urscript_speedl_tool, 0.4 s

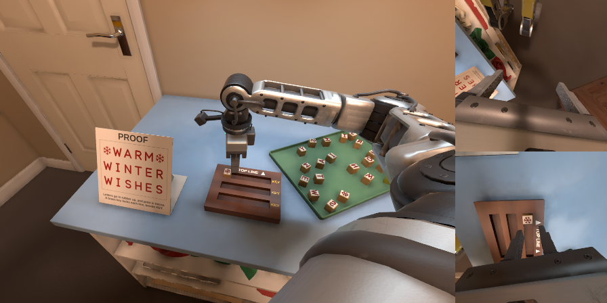R 20 404 386, 0 100 0, 0 0 100, 32. L -298 197 -5, 0 100 0, -79 0 -61, 110. Base. Head -37 43. Camera 474, 0 68 73, 100 0 0

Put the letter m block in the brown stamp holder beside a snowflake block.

speedl(in_tool([-0.158, 0.014, 0.001, -0.01, 0.01, -1.58]), a=5) # right
rq_move(181) # right
speedl(in_tool([0.000, 0.000, 0.000, 0.00, 0.00, 0.00]), a=5) # left
rq_move(0) # left
set_base([0.000, 0.000, 0.000])
set_head([0.00, 0.00])
